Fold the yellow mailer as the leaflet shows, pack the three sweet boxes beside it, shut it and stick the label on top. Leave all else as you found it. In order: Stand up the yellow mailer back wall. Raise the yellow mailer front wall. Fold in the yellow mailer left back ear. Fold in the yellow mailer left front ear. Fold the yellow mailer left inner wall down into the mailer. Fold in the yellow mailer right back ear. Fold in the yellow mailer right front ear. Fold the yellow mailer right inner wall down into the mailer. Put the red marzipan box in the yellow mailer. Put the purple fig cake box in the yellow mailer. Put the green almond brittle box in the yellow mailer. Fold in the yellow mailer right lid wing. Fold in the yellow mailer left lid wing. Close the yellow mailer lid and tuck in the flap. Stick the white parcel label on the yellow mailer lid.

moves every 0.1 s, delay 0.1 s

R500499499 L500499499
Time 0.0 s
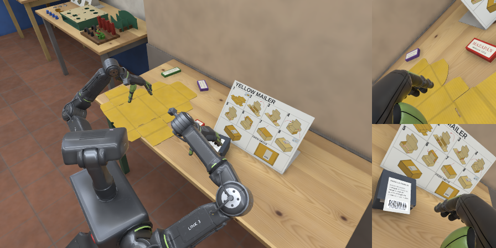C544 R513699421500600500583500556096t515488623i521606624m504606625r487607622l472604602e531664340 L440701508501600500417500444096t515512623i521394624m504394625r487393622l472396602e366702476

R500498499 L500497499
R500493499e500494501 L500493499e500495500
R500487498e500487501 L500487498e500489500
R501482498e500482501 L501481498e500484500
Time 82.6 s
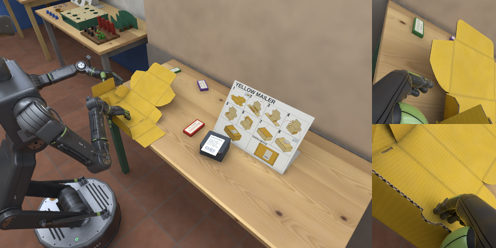C544 R401750515501600501568498573091t515494625i521600625m504599625r487600622l472600605e400729426 L383735586562536431432480429096t515512623i521394624m504394626r487393621l472396602e275717559

hold
Rm501497503 L500500499501500500500
hold
hold
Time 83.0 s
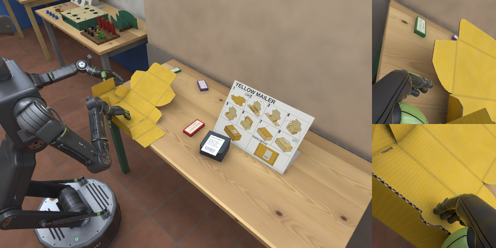C544 R401750515501600501568498573092t515493624i521600625m504599625r487600622l472600605e400729426 L383736587562537431433480429096t515512623i521394624m504394626r487393621l472396602e276716560

hold
Rt500501501
hold
Rm501498501 L502500500
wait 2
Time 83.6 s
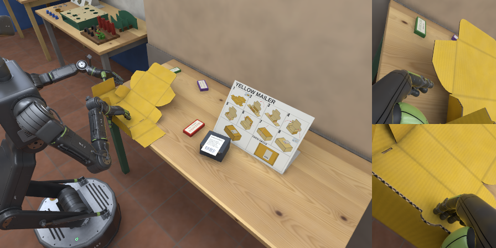C544 R401750515502600501568498573091t515494625i521600625m504600626r487600622l472600605e400730426 L384736587562537431433480429096t515512623i521394624m504394626r487393621l472396602e276716560

hold
R499510497 L508500509493500504500
L515501518487501508500
R500511497 L519501521484501509500
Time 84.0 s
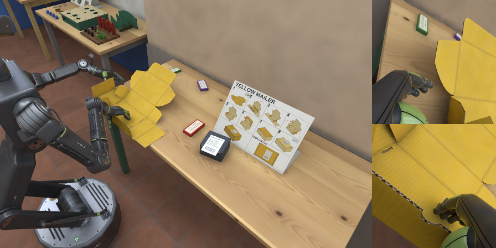C544 R401750515502600501568498573091t515494625i521600625m504600625r487600622l472600605e400730426 L386736589560534428433472431096t515512623i521394624m504394626r487393621l472396602e279715561

Rt499500500 L519502521485500509500
Rm501498502 L519501521485500510500
R499510497t500499500 L518500517486501509500
L518499503492504504500
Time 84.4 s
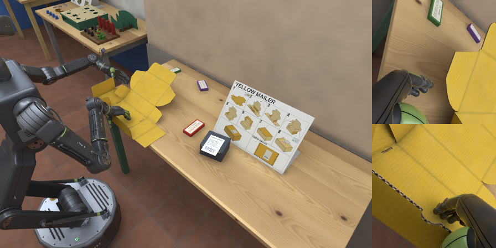C544 R401750515502600501568498573091t514494625i521600625m504600625r487600622l472600605e400730425 L393736598556523420438448441096t515512623i521394624m504394626r487393621l472396602e297708567

L519500488498507500500
L519500482501508498500
L518500482501508496500
Rt500501499 L508498487502507493500
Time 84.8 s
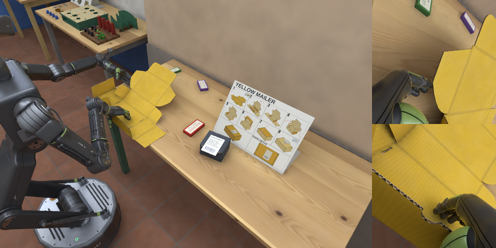C544 R402750515502600501568498573092t515493625i521600625m504600625r487600622l472600605e400730425 L401736593547519414432446451096t515512623i521394624m504394626r487393621l472396602e311703567

Rm501499502 L497495492503506489500
L490494495502505487500
L490494495502505487500
Rm500499503 L491494494503506487500
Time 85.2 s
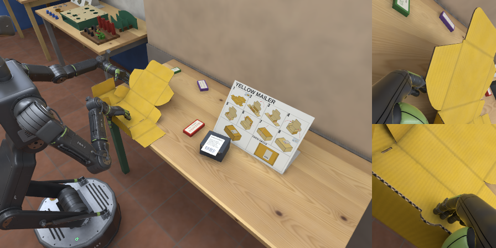C544 R402750515502600501568498573091t515494624i521600625m505600625r487600622l472600605e400730425 L399735590542515411420460456096t515512623i521394624m504394626r487393621l472396602e313704565

L491494493503506487500
Rt500500501 L490496491503504488500
Rm500500502 L490497489504502490500
L489497488505502491500
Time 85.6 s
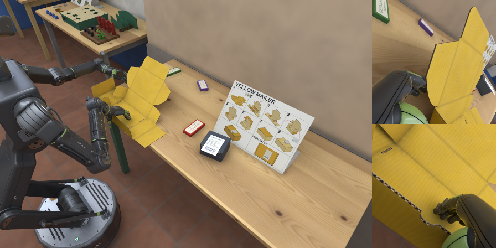C544 R401750515502600502568498573092t515493624i521600625m504600626r487600622l472600605e400730425 L394732586538513409411480460096t515512623i521394624m504394626r487393621l472396602e308710563

L490497488505502491500
Rm500500502 L494498492503501494500
hold
hold
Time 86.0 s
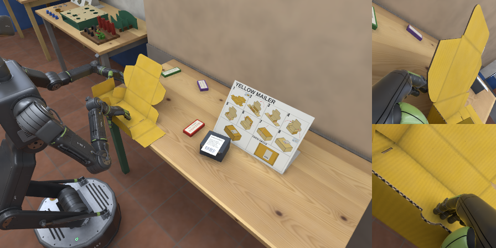C544 R401750515502600502568497573092t515493624i521600625m504600625r487600622l472600605e400730425 L391732582538514409409490460096t515512623i521394624m504394626r487393621l472396602e304714561

hold
R499511497 L503501495501502504500
L505502489503504508500
R499511496 L505502487504505509500e498495505
L505502488503505509500
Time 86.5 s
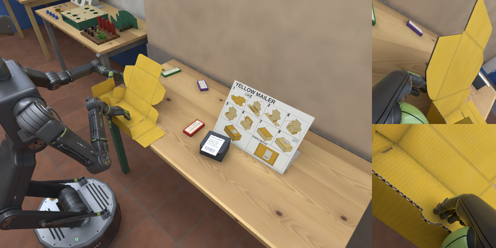C544 R401750515502600502568497573092t515494624i521600625m504600625r487600622l472600605e400730425 L392732580533519408408484464096t515512623i521394624m504394626r487393621l472396602e304712562

L505503489499503508500
L504504489495501507500
Rm500499501 L504504488493500507500t499500500
L503503489493500506500
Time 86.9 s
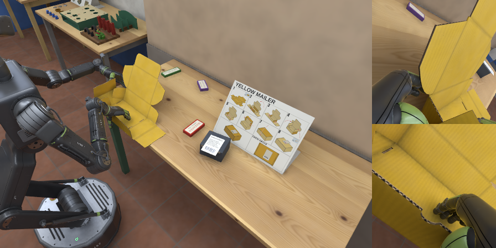C544 R401750515502600502568497573092t515494624i521600625m504601625r487600622l472600605e400730425 L394734576527520406409473468096t516512623i521394624m504394626r487393621l472396602e304712562

L501503488494499506500
L497503486496497505500
Rm499498502 L492501486499497502500t500499500
L489498486502497499500i500501500
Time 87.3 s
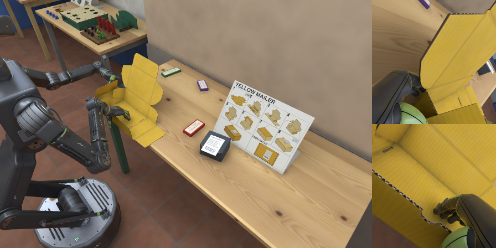C544 R401750515502600502568498574092t515494624i521600625m504601625r487600622l472600605e400730425 L393735570529514405413463468096t515513623i521393624m504394626r487393621l472396602e299716560

L487497484504497497500
Rm500497503 L487498484505496497500
L493498488504494499500
L500499491502491501500i500496499m499501500
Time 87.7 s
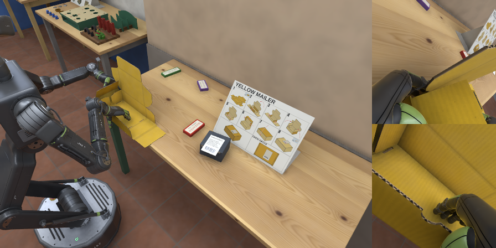C544 R401750515502600502568498574092t515494624i521600625m504601625r487600622l472600605e400730425 L388734564533518407413467462096t515512623i521398625m505393625r487392621l472396602e290719558

L503499492501490501500r501502501
L503499492501489502500i500495498r501503501
L503500493502490501500i500498499e484501497
L503501494502491501500
